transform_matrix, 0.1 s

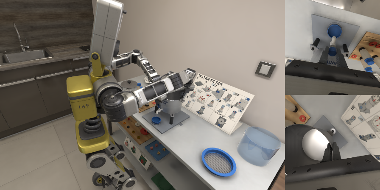R 593 27 172, 7 25 -97, 96 -28 0, 5. L 405 18 145, 22 6 -97, -24 97 1, 24. Base. Camera -68 -728 767, 36 77 -53, 91 -40 3
right matrix: 0.268 0.961 0.071 0.593 0.929 -0.277 0.246 0.027 0.256 0.000 -0.967 0.172; gripper: 0.005
left matrix: -0.947 -0.236 0.218 0.405 -0.229 0.972 0.059 0.018 -0.226 0.006 -0.974 0.145; gripper: 0.024
base: 0.000 0.000 0.000

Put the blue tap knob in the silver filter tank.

right matrix: 0.263 0.962 0.074 0.593 0.930 -0.273 0.247 0.027 0.257 0.004 -0.966 0.168; gripper: 0.000
left matrix: -0.947 -0.236 0.217 0.406 -0.229 0.972 0.059 0.018 -0.225 0.006 -0.974 0.143; gripper: 0.015
